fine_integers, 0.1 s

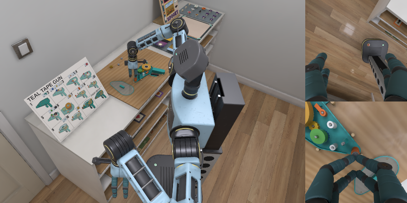R 345 -479 69, 0 0 -100, -18 98 0, 0, tips 19 -9 130, 19 6 130, -19 6 130, -19 -5 130. L 302 329 297, 0 0 -100, 0 -100 0, 112, tips 19 66 131, 19 -66 131, -19 -66 131, -19 66 131. Base. Camera 227 640 1064, -2 -66 -75, -100 -3 6
34477,-47949,6899,-2807,31254,-31,0,1874,-865,13017,1857,644,13010,-1857,573,12978,-1857,-534,12972,30245,32932,29722,-31413,-8,28,11170,1857,6610,13105,1857,-6606,13105,-1857,-6606,13105,-1857,6613,13102,0,0,0

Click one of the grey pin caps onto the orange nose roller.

34569,-47970,6643,-2800,31254,-30,0,1875,-24,12664,1857,-608,12362,-1857,-648,12352,-1857,685,12344,30238,32933,29723,-31416,-9,33,11170,1857,6610,13105,1857,-6606,13105,-1857,-6606,13105,-1857,6613,13102,-5,-11,-1
